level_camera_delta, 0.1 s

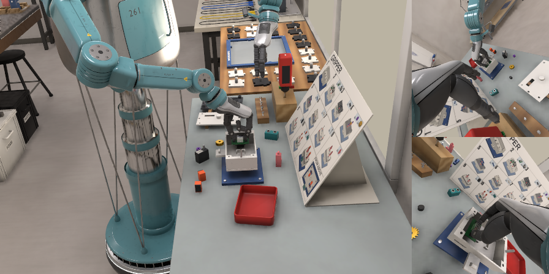R 41 713 1192, 0 100 0, 100 0 -3, 6, tips 16 32 124, 16 61 125, 7 45 65. L 132 581 1405, 0 100 -1, 26 0 97, 96, tips 15 12 123, 21 -106 124, 4 -106 125. Base. Camera 1599, -4 51 86, 100 9 0

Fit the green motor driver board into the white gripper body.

R500500501500501499494t500503499i500496499m500500500 L500500500 B500500500
